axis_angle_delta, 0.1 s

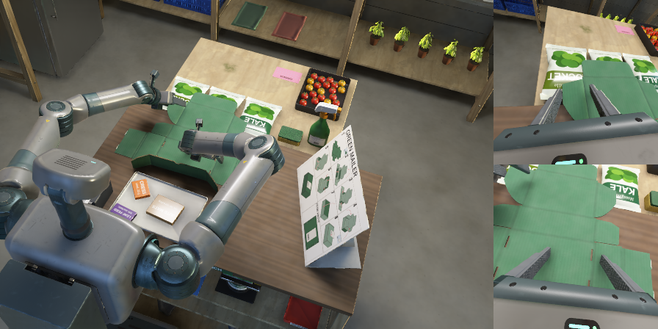R 728 -50 19, 50 2 -86, 5 -100 0, 125. L 932 162 36, 65 -21 -73, 3 -95 30, 69. Base. Camera -430 -503 1529, 61 15 -78, 32 -95 7

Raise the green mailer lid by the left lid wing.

right position: -0.3 -0.4 -2.5; rotation: 0.00 0.97 -0.25 2.0; gripper: 12.6
left position: 0.1 -0.8 2.0; rotation: -1.00 -0.02 -0.03 8.0; gripper: 6.8
base: 0.0 0.0 0.0
